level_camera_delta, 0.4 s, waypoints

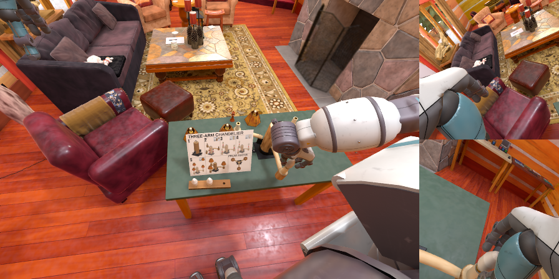R 360 655 350, 0 100 3, 100 0 -2, 36, tips 21 30 153, 34 86 155, 9 86 155. L -410 175 425, 0 100 0, 41 0 -91, 119, tips 22 14 152, 30 -130 154, 6 -130 154. Base. Camera 1510, 0 81 59, 100 0 0

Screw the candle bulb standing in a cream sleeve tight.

R501499498501425498488t500505500i499494500m500492500 L500499500 B500500500
